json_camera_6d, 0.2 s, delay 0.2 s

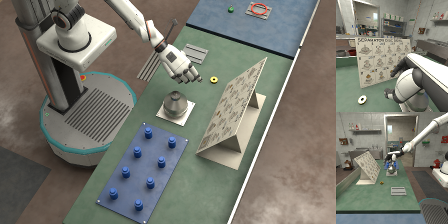R 123 -167 1933, 55 41 73, 41 62 -66, 29, tips 21 32 177, 21 102 178, 9 62 105, -14 58 93, -31 56 82. Base. Camera 1671, -2 -56 -83
{"arm": {"position": [0.123, -0.167, 1.933], "rotation": [0.728, -0.664, -0.172, 0.412, 0.625, -0.663], "gripper": 0.029, "thumb": [0.021, 0.032, 0.177], "index": [0.021, 0.102, 0.178], "middle": [0.009, 0.062, 0.105], "ring": [-0.014, 0.058, 0.093], "little": [-0.031, 0.056, 0.082]}, "base": [0.000, 0.000, 0.000]}

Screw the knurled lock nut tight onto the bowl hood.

{"arm": {"position": [0.164, -0.168, 1.959], "rotation": [0.610, -0.779, 0.145, 0.713, 0.460, -0.530], "gripper": 0.029, "thumb": [0.021, 0.032, 0.177], "index": [0.021, 0.101, 0.178], "middle": [0.009, 0.062, 0.105], "ring": [-0.014, 0.058, 0.094], "little": [-0.030, 0.055, 0.084]}, "base": [0.000, 0.000, 0.000]}
